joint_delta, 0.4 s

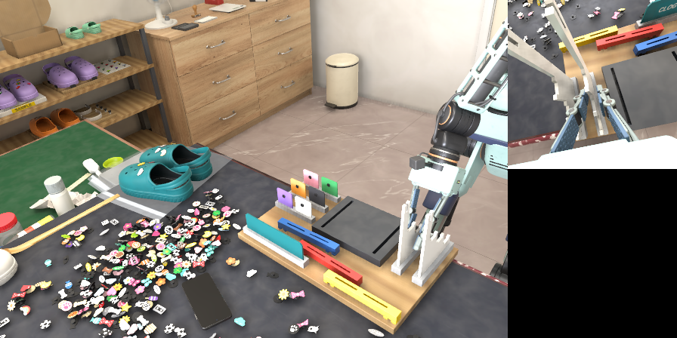R joints -33 39 -36 134 -38 -28 -130, 522 6 77, 55 1 -84, 2 -100 0, 22. Torso joints 306. Base. Camera 1229 339 771, -53 -65 -54, -72 68 -11

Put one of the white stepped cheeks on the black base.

R500500500500500500500478 B500500500
